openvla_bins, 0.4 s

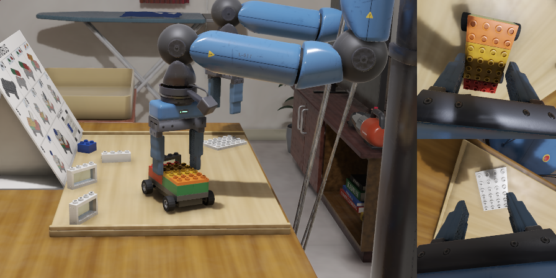R 39 -80 1680, -2 96 27, 66 22 -72, 62. L -59 48 1297, -3 96 27, -88 10 -46, 66. Base. Camera 482, 2 -96 -27

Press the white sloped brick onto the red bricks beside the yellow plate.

128 128 128 128 128 128 169 125 122 132 128 130 129 180 128 128 128
